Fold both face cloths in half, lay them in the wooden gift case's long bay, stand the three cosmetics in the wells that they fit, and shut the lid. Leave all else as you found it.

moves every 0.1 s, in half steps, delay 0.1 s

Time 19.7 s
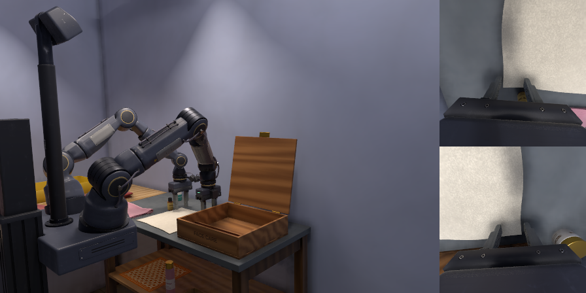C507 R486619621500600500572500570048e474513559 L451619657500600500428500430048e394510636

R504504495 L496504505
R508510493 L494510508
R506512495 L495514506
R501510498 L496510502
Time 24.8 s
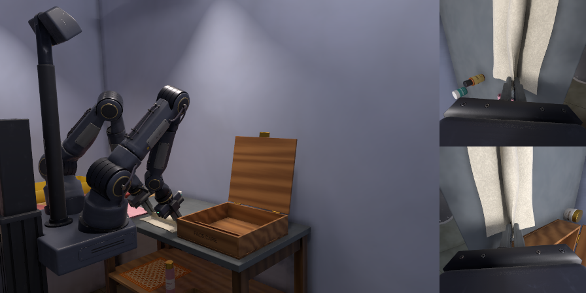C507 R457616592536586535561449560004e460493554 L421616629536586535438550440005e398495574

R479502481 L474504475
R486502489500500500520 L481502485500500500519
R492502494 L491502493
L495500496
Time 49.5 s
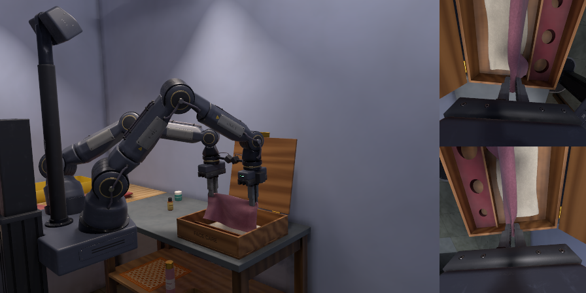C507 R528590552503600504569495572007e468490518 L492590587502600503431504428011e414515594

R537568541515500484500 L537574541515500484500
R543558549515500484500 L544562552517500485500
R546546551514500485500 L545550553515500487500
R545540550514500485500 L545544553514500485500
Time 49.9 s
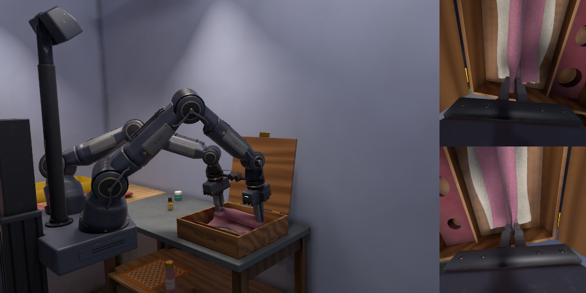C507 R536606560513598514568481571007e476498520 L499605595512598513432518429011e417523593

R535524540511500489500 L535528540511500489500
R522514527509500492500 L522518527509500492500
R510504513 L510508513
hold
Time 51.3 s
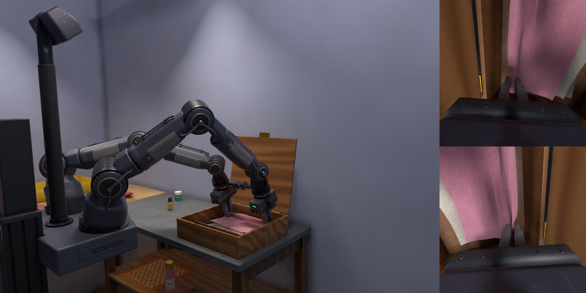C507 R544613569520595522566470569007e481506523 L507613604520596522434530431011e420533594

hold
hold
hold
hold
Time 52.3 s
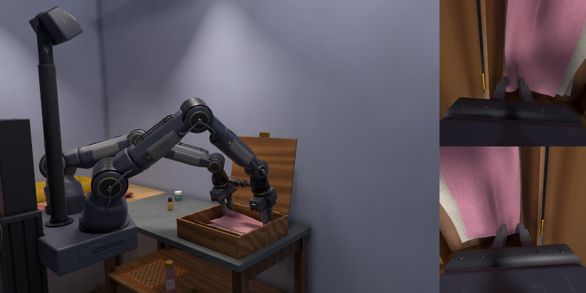C507 R544610569521595522566469569025e480504522 L507609604521595522434530431025e420530593

R458410473490502510500 L459412471488498509500
R439422478488506516503 L438420469483494512500
R425448515492518514500 L417444496485484509500
R417476555499526512506 L404470526490474503500
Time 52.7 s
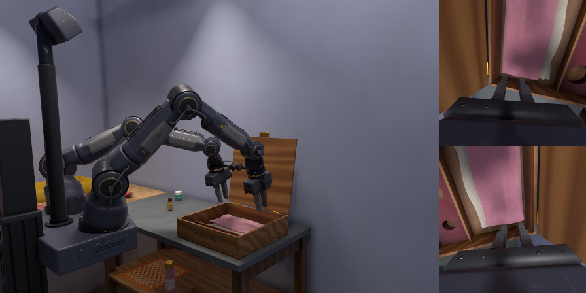C507 R536593565515597516569478569025e471493520 L500593599516597516434522428025e414516595

R417492577504530508500 L399484546492470497500
R419498581505532506500 L398488553495468494500
R418498583506532505500 L398492553496468495500
R418498583505532506505 L398492553496468495500
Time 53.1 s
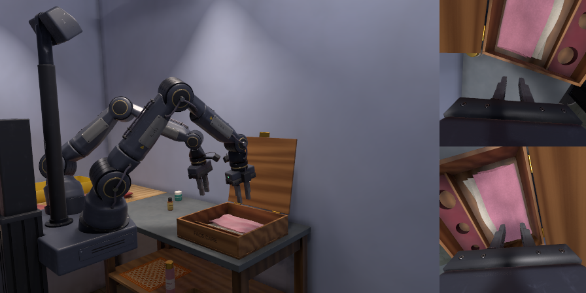C507 R519590579512598515583482552031e464488526 L480589607514598513451519415025e400497601

R419498581507532508500 L398492553496468495500
R422500581508530506500 L400492554496468495500
R421500583506532505500 L400492554496468495500e433458511
R418498583506532505505 L400492554496468495500e434462510
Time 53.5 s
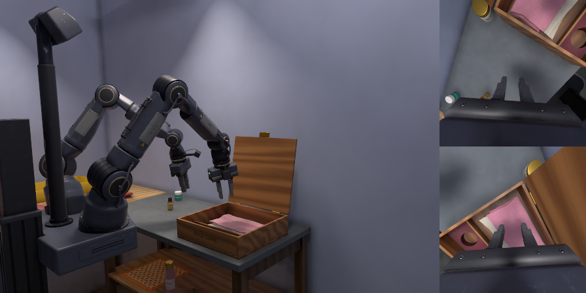C507 R503590596512598517594484531036e459485535 L459587618516598514473518406025e385485606

R418498583506532505500 L401492552496468495500
R422498581506530505500 L401492552496468495500
R421498583508532506500 L400492554496468495500
R422498581508532506505 L401492552496470495500
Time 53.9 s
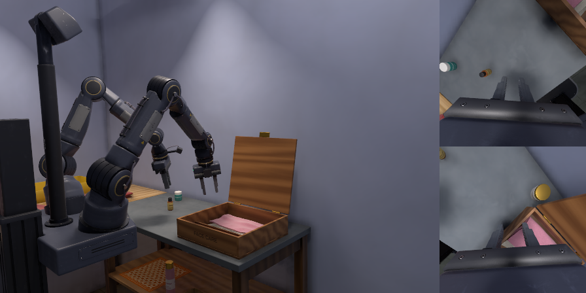C507 R486590614512598518599486508041e452484548 L438586630517597515497516401025e370477608

R422498581505532506500 L401492552496470495500
R419498581505532506500 L400492554496468495500
R419498581508532506500 L400492554496468495500
R423498580508530506505 L402492551496468495500
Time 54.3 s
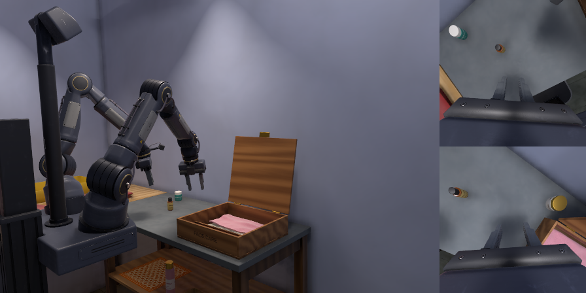C507 R470590631512597519598491483046e443486560 L417584641517597516520513403025e354473611

R423498580508530506500 L402492551496468495500
R423504580506530505500 L401492552496468495500
R426516576506526505500 L401492552496468495500
R433530570505520504500 L401492552495468496500
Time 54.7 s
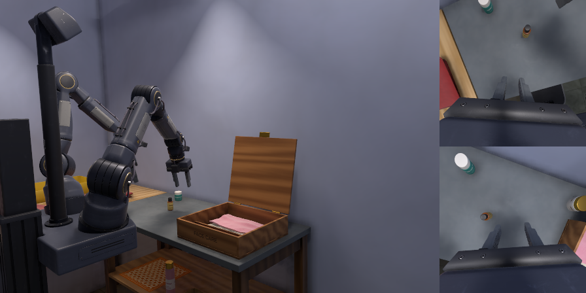C507 R454590649513597521592496462051e432490572 L397583652518597517542508410025e338472613

R447546555503514502500 L402492551495468496500
R461552541502506501503 L408492550496470495500
R476542524502502501500 L414492545496472495500
R485528513 L424492540498474496500
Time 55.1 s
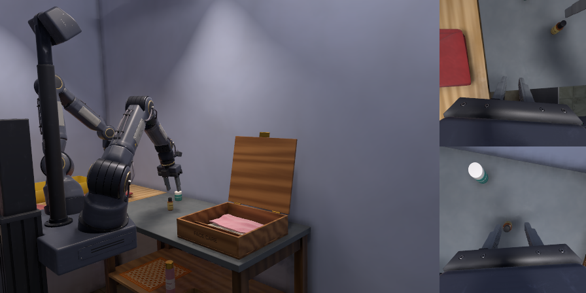C507 R442599661513597521588498452051e424499584 L376582664518597518562503422025e324472612

R495510504 L448494525498482499500
R498502499 L469496514500490500500
L488498506
hold
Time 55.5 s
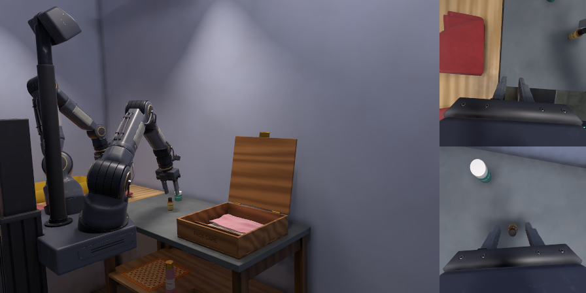C507 R440603664513597522587499451054e423502586 L364581670518597519572500431025e319473610

hold
hold
hold
hold
R501498496 L504498495
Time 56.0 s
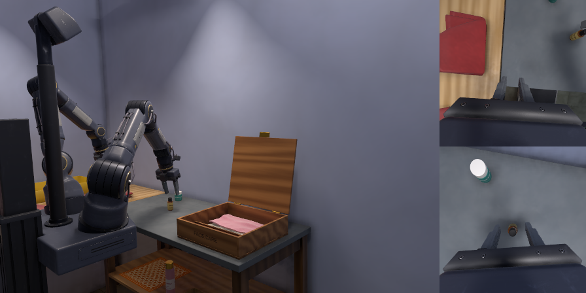C507 R440603663513597522587499451054e423502586 L364581671517597519572501431025e319473610

R502500494
hold
R501498498
hold
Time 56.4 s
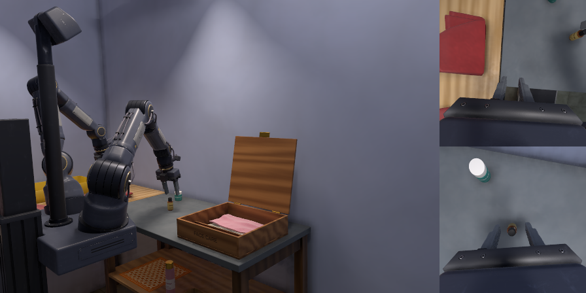C507 R440603663513597522587499451054e423502586 L364581671517597519572501431025e320473610

R500498497
R496496492
R493494487503498500500
R489496481
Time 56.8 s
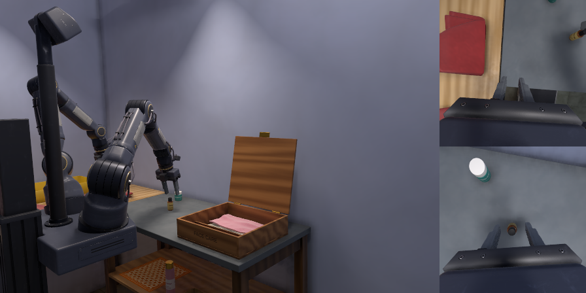C507 R440603662513597522588499452054e423502586 L364581671517597519572501431025e320473610

R490500480
R493502487
hold
hold
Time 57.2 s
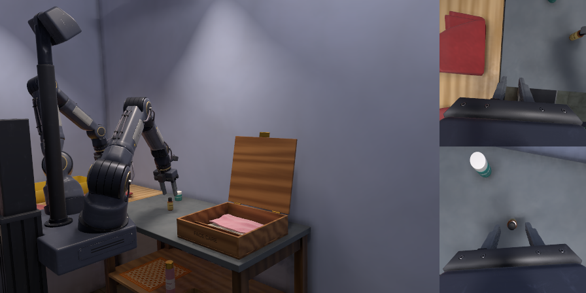C507 R438603660513596523588500452054e422499584 L364581671517597519572501431025e320473610

hold
R498512496
R496528495
R498542493
R498546496
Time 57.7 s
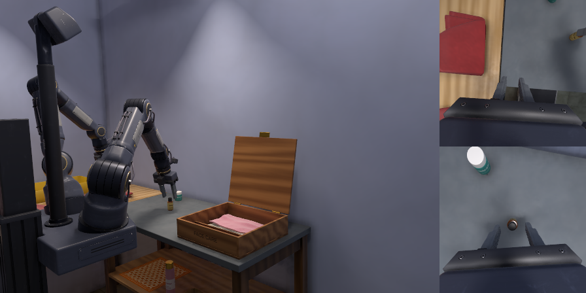C507 R437607659513597523588500452054e421500585 L364581671517597519572501431025e320473610

R498540496502500501500
R500530497
R500514497
hold
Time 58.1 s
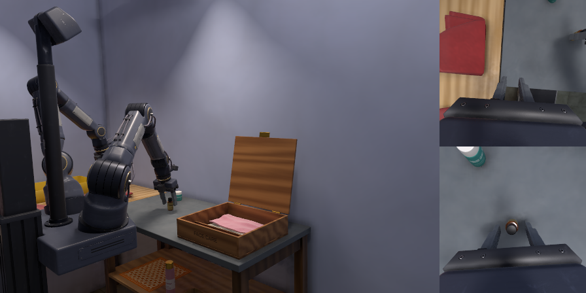C507 R437615659512597523588500452054e422505588 L364581671517597519572501431025e320473610

R500498497
R500498497500500500460
R501498498500500500460
R501498498500500500460
hold
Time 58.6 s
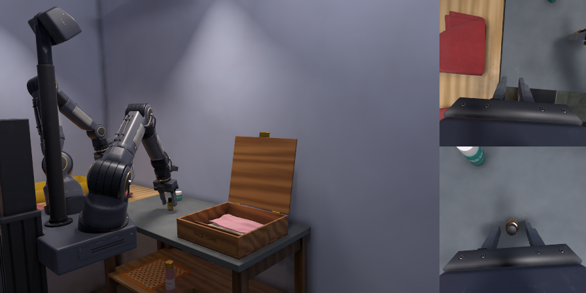C507 R437615659512597523588500452054e422505589 L364581671517597519572501431025e320473610

R500498497
R500498497500500500460
R500498497500500500473
hold
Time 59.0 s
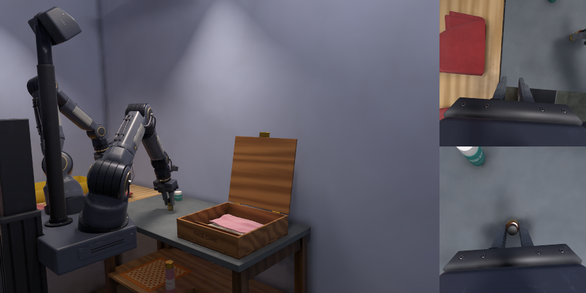C507 R437615659512597523588500452025e422505589 L364581671517597519572501431025e320473610

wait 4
R500486497
R500470497
R500444497e492472481
R501422496
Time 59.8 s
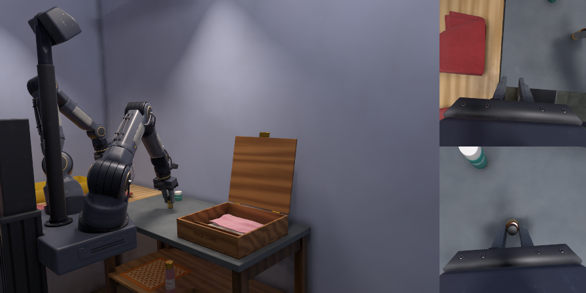C507 R437611659512597523588500452025e422504588 L364581671517597519572501431025e320473610

R505404491
R514404478
R529426449500504500500
R543452425500506500500
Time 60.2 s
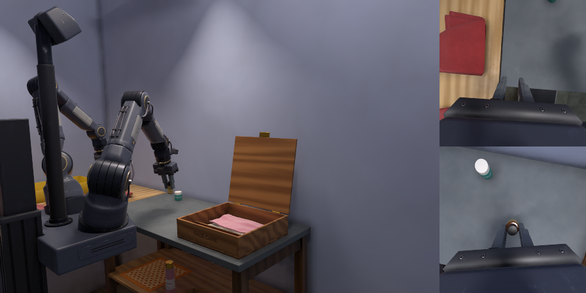C507 R439592656512596523588500452025e421494579 L364581671517597519572501431025e320473610

R551476411500506500500
R556490405500506500500
R558496403500506500500
R556494405498506499500
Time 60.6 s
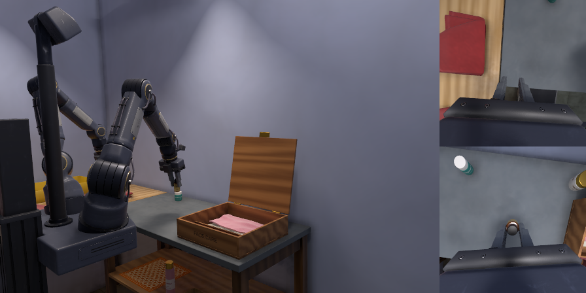C507 R450588638513596523585501448025e426484566 L364581671517597519572501431025e320473610

R558494403498506499500
R554496405500506500500
R557496400500506500500
R554494405500506500500
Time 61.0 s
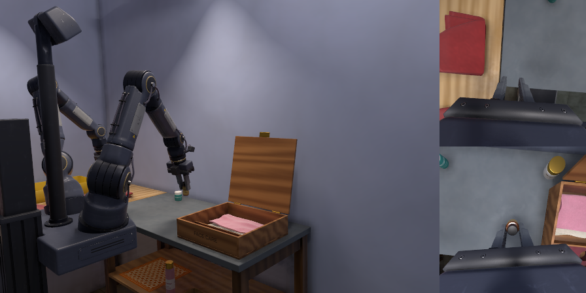C507 R462587617515596522583500445025e432478552 L364581671517597519572501431025e320473611

R555494406498506499500
R555496406497506500500 L500498497
R556496405499506502500
R555496403500506500500
